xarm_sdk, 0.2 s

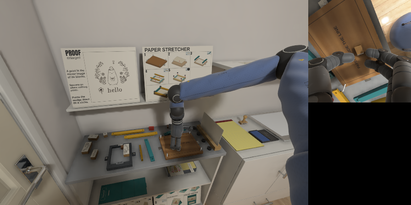R 643 -320 42, -1 -10 -99, -81 58 -5, 24, tips 0 -23 158, 15 23 160, -15 23 160. Base. Head -16 28. Camera 144 -31 641, 85 -23 -47, -27 -96 0
arm.set_servo_cartesian([643.1, -320.1, 41.8, -177.1, -5.1, -125.7])
arm.set_gripper_position(134)
arm.move_thumb(0.0, -23.4, 158.3)
arm.move_index(15.2, 23.0, 159.8)
arm.move_middle(-15.2, 23.1, 159.6)
base.move(0.0, 0.0, 0.0)
head.move(-15.5, 27.8)

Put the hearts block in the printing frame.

arm.set_servo_cartesian([643.3, -321.0, 29.9, -177.0, -5.0, -125.7])
arm.set_gripper_position(136)
arm.move_thumb(0.0, -24.0, 158.7)
arm.move_index(15.2, 22.6, 159.7)
arm.move_middle(-15.2, 23.5, 159.8)
